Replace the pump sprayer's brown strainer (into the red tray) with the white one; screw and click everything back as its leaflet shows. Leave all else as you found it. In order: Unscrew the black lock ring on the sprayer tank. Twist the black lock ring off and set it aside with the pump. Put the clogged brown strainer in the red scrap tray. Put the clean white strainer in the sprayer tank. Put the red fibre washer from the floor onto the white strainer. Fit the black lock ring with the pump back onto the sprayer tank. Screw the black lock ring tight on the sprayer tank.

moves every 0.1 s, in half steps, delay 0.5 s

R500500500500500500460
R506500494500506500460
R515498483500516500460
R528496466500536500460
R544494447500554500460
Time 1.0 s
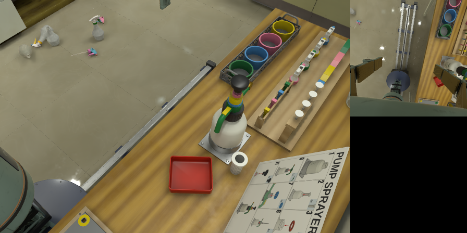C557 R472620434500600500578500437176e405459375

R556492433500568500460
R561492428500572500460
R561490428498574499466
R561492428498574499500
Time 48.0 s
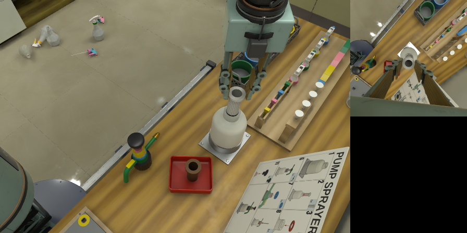C557 R538643363500600500600500496045e452480346

R498530499
R500518500
R500506500
hold
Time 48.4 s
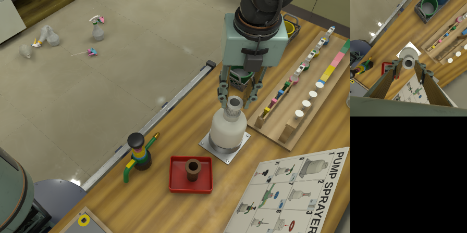C557 R538654364499600500600501496045e457485347

hold
R500504500500500500520
hold
hold
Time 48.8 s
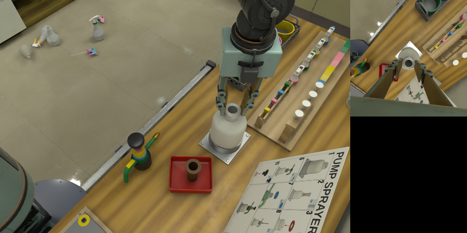C557 R538661363500600500600500496045e461488347

hold
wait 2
R502492501
R500482500
R488470497
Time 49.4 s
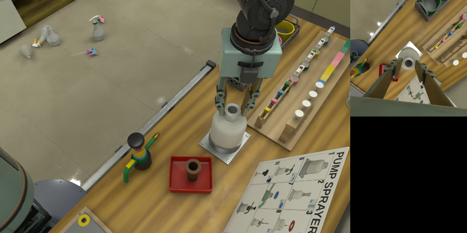C557 R538661363500600500600500496057e461489347

R469462490
R444462480500502500514
R421472472500504500500
R407482468500504500500
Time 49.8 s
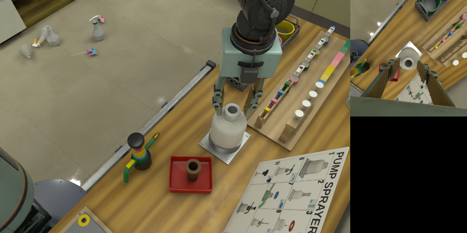C557 R538660364500600500600500496066e461488347

R402486468499504502500
R403490466500506504500
R403492466500506504500
R403494466500504504500
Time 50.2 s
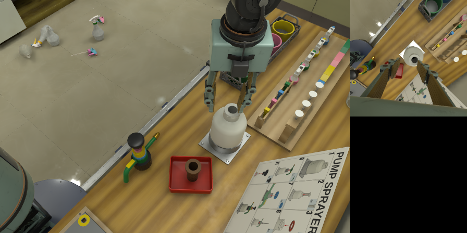C557 R530653361501600500600499495067e454482346

R401494467500504504500
R403496466498504503500
R403500466498504503500
R407502468499504506500
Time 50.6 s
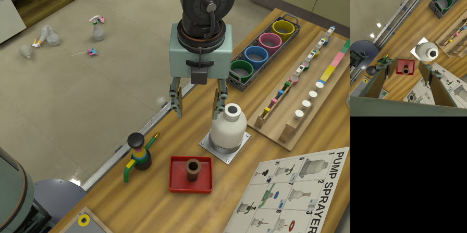C557 R509650354502600501600498491080e441471341

R416506472499504506500
R434508478
R457510485498502503500
R479510492
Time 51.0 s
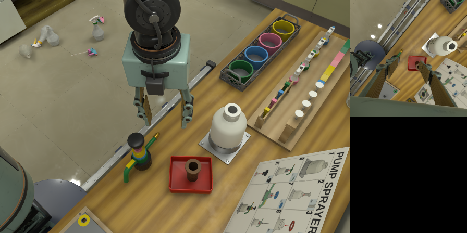C557 R489649346502600501599498488080e430463337

hold
hold
R500500500
hold
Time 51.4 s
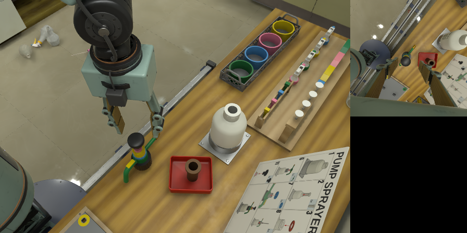C557 R472650341502600500599498486080e423459334

hold
hold
hold
R497500512500498500500
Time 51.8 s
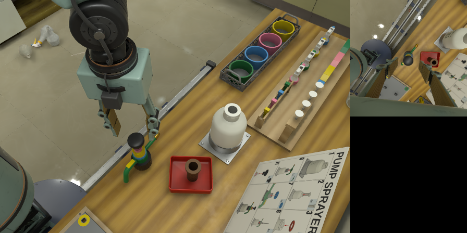C557 R471651340501600500599499485080e423459334

R494500529500496500500
R489500556500492500500
R484498579500488500500
R479498598502486501500
R477498606502486501500
R477498608502486501500
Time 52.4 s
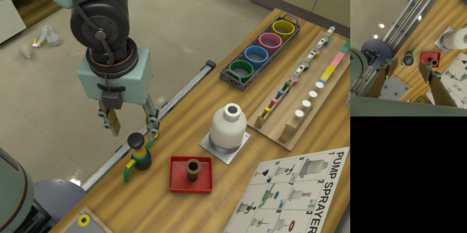C557 R470652341500600500599500486080e423459335

R476498610504486500500
R477498608506484501500
R477498608506484501500
R476500610505484503500
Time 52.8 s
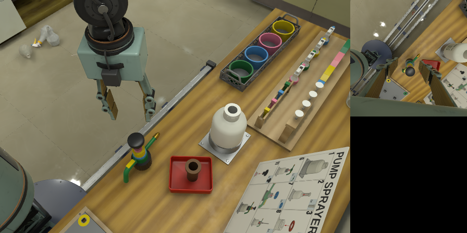C557 R467651356500600499600500494080e421459344

R477504608503484502500
R479512609506484501500
R477520608506484501500
R481532603506484501500
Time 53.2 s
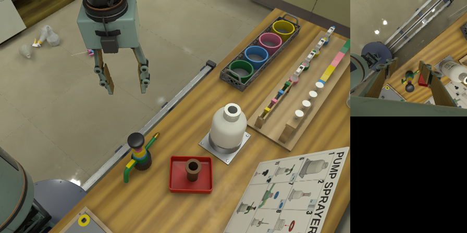C557 R462651379501600498600499504080e417459358

R482542602505484503500
R485552597504484500500
R486562590504484500484
R488574580506484501500
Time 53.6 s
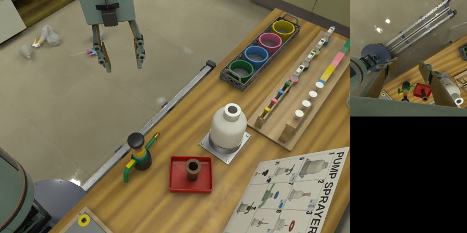C557 R457652402501600498599500516080e414462372

R493584571506486501500
R496592563504486500500
R497598554504488500500
R500602542506488499500
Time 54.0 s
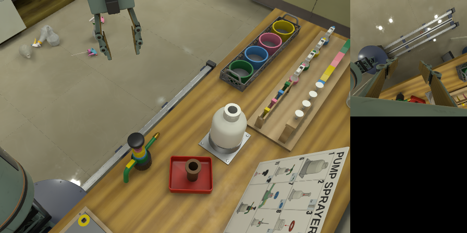C557 R454660423500600498596500528080e415470389

R501604533506490499500
R503606530506490499500
R506610525503490499500
R506610520503490499500
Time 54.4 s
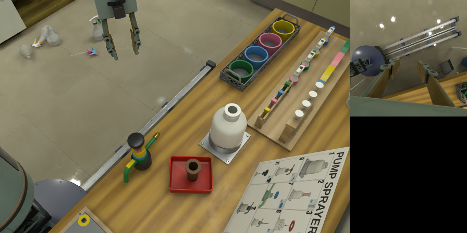C557 R451677438500600498592501538064e421483407

R505608522504492498500
R503608521504492498500
R505608522504490498500
R506610520504490498500
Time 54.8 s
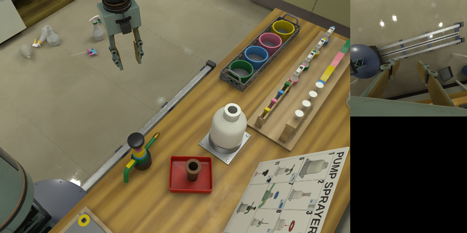C557 R451699447500600499589501546064e429501421

R503608521503492499500
R505608522504492498500
R505610522504490498500
R503610521504490498500
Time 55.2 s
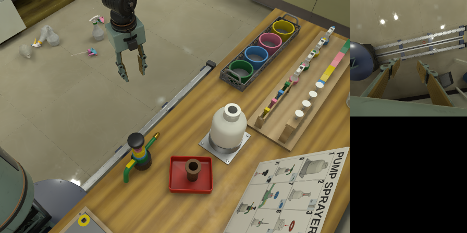C557 R452722451499600499586501551064e436522433

R503608521503492499500
R506608520504492498500
R506608520504490498500
R503608521504490498500
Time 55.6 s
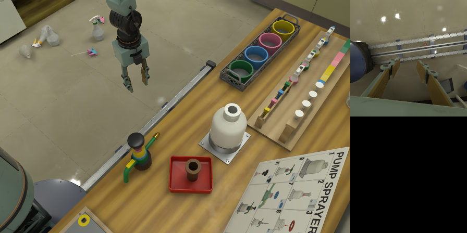C557 R453745456499600499582501557064e441544442

R503608521504490498500
R503608521504490498500
R505608522504492498500
R505608522504492498500
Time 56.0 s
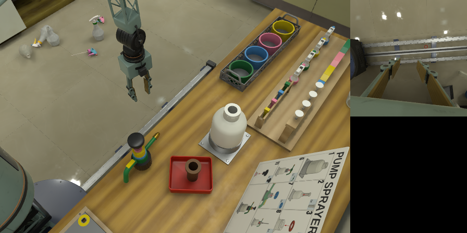C557 R453768461499600499578502563064e444566449

R505608522504490498500
R505608522504490498500
R503606521504490498500
R505602519504492498500
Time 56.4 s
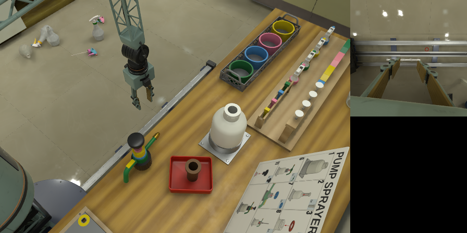C557 R454791465499600498573502568064e445589453

R504590517505492496500
R503566514
R502542508
R502518504504498498500
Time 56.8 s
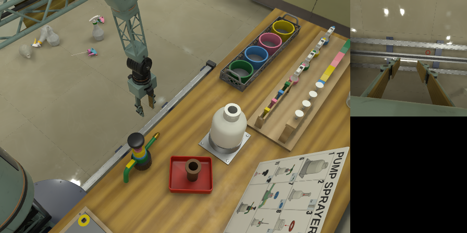C557 R455814470499600498568502573064e443613455

hold
hold
hold
hold
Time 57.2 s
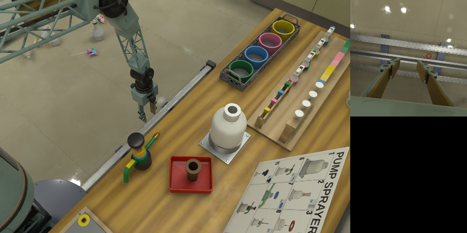C557 R455832474499600498564502577064e440633453

B504500500
B514500500
B528500500
B541499500
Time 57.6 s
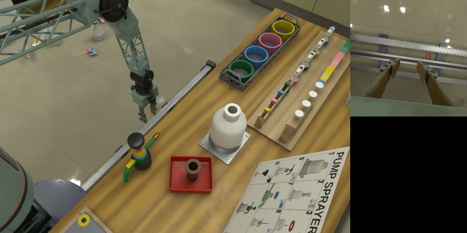C557 R455835474500600500563500577064e440635453

B551499500
B556500500
B555499501
B549499501
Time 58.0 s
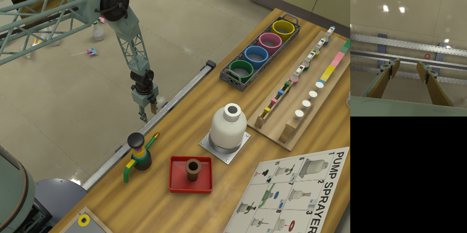C557 R457835476500600500563499577064e441635455

B538500500
B525500500
B510500500
hold
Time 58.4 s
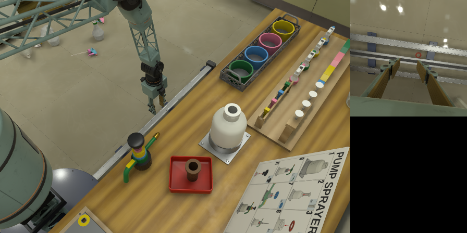C557 R469835491500600500563499577064e454635470

hold
hold
hold
hold
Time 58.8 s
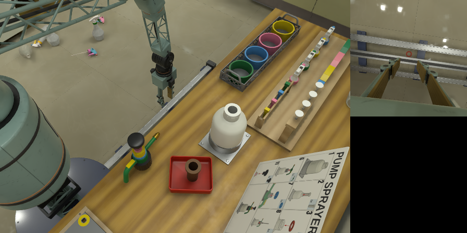C557 R480835505500600499563501577064e465635483

R500504500
R500512500e500514500
R500526500e500526500
R498540499e500540500
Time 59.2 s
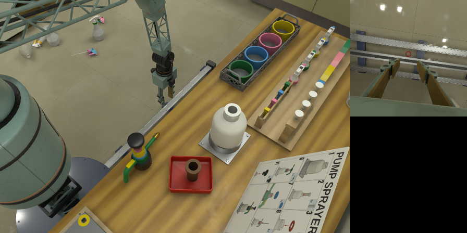C557 R480835505500600500563500577064e465635483

R500550500e498550499
R500550500e498550499
R500544500e500544500
R500542500e500542500
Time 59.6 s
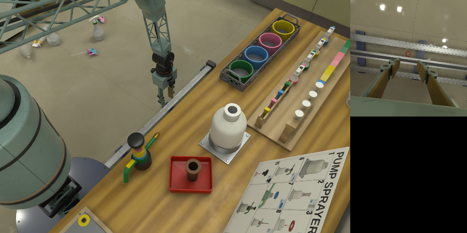C557 R480836505500600500563500578064e464636483

R500540500e500540500
R500538500e500538500
R500536500e500536500
R500536500e500536500
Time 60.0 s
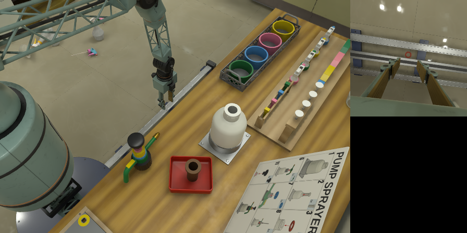C557 R480846505500600500563500578064e464646483

R500536500e500536500
R500536500e500536500
R500534500e500534500
R500532500e502530501
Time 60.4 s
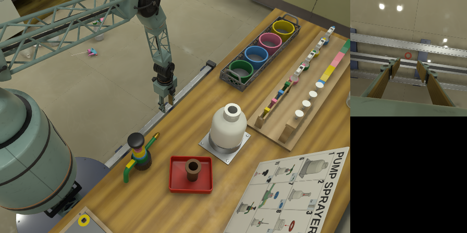C557 R480854505500600500563500578064e464655483

R500534500e502532501
R498532499e502530501
R500520500e502520501
hold
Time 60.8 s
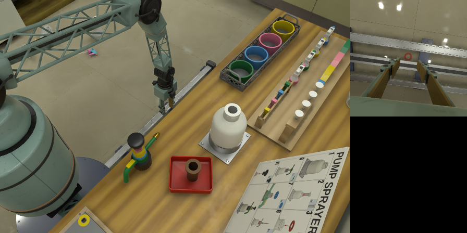C557 R480862505500600500563500578064e464662483

hold
hold
hold
hold
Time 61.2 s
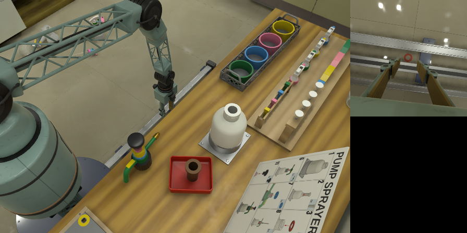C557 R480869505500600500563500578064e464669483

R499512497
R499524494
R499542494
R500554500
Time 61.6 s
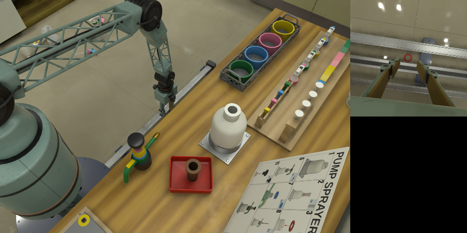C557 R480870505500600500563500578064e465670484

R500562500
R500562500
R500558500
R500550500
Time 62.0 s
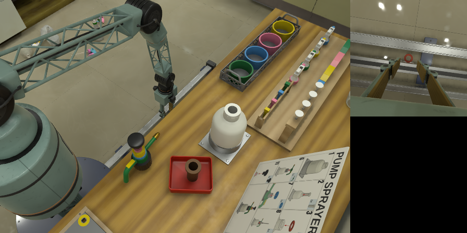C557 R480873504500600500563500578064e464672483

R500536500
R500524500
R502516501
R500514500
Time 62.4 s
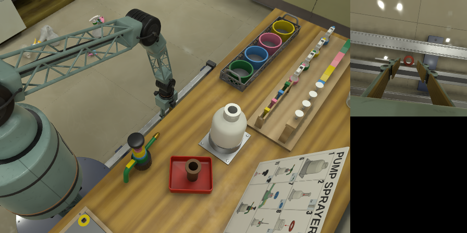C557 R480886504499600499563501578064e462686480

hold
hold
hold
R498504499500500500477
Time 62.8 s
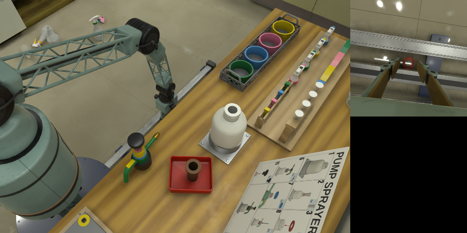C557 R480893504500600499563501578064e461695478

hold
hold
hold
hold
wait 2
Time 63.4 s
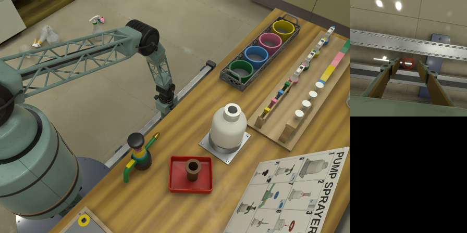C557 R480894504500600500563500578064e460696477

hold
R494498501
R491488506
R491468506
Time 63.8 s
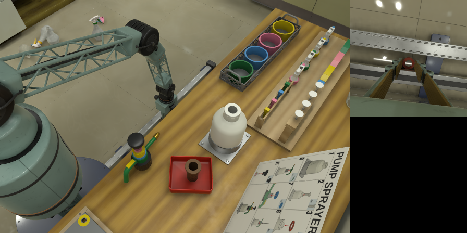C557 R480894504500600500563500578046e460696477

R495446504
R499420502
R501402498
R500390496
R499388490495502504500
R498388485
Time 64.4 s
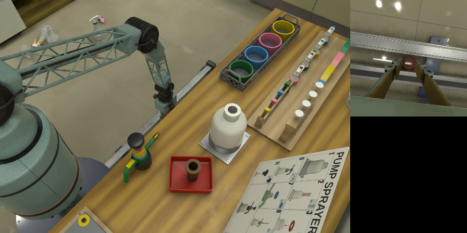C557 R478891505501600501563499577046e460692479

R499388478495502504500
R498390473495504504500
R497390470496504502500
R496392469496504502500
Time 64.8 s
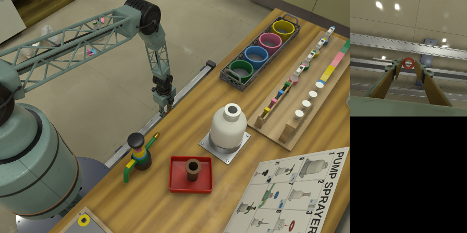C557 R478872505502600502563497577046e463671484

R497392470496504502500
R498392468495504504500
R498390468495504504500
R497390470
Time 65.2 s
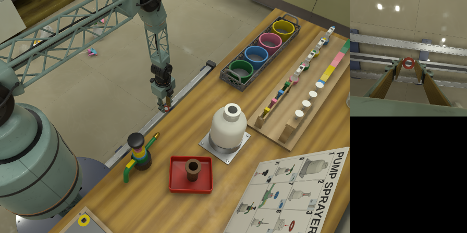C557 R478848501501600502565498576046e467646486

R497392470496504502500
R498392468
R498392468496504502500
R497392470496504502500
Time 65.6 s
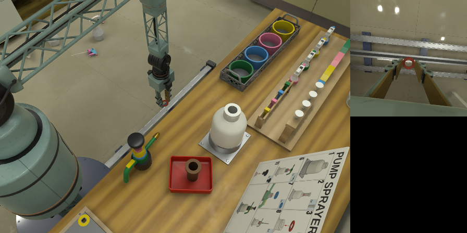C557 R477825494501600502567498574046e469623484

R497392470496504502500
R497390470496504502500
R498390468496504502500
R498392468496504502500
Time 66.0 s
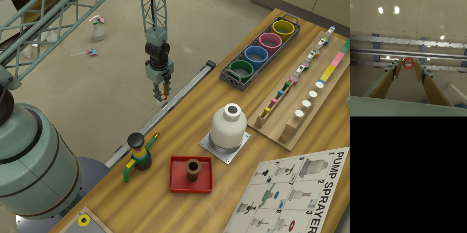C557 R476802488501600502569498573046e469600479

R498392468496504502500
R497392470496504502500
R497390470
R497392470496504502500
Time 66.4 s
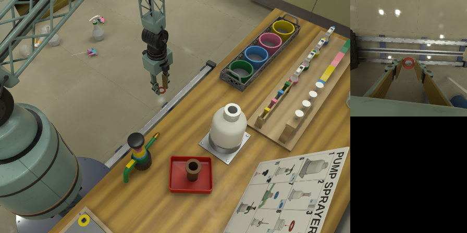C557 R476779481501600502571498571046e467577471

R497390470
R497390470498504503500
R498390468498504503500
R498392468499504502500
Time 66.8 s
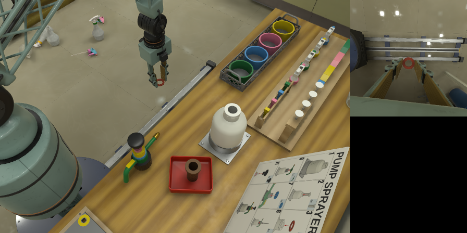C557 R475756475501600501573498569046e463554461

R497392470497504501500
R497390470497504501500
R497390470496504502500
R497390470496504502500
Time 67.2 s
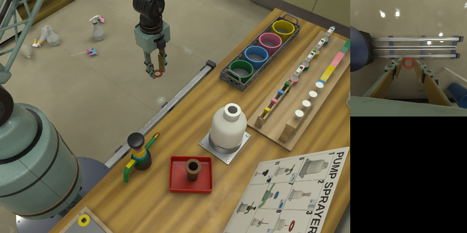C557 R474733468501600501574499567046e455533447

R500392469496504502500
R502392466498504503500
R504394463499504502500
R511396455497504501500
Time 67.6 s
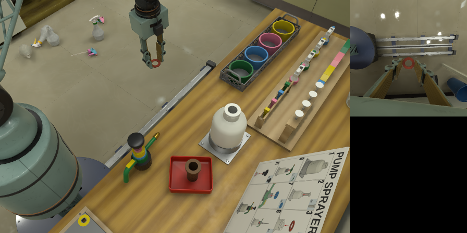C557 R474710462501600501576498565046e445514432

R517400449497504501500
R527406441496506502500
R532414433
R542428425497506501500
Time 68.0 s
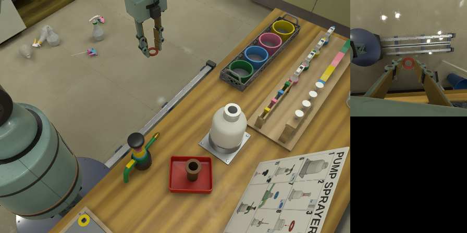C557 R473687455501600501578499563046e433499415

R550438420
R557450415496504500500
R562462411496506500500
R568476410
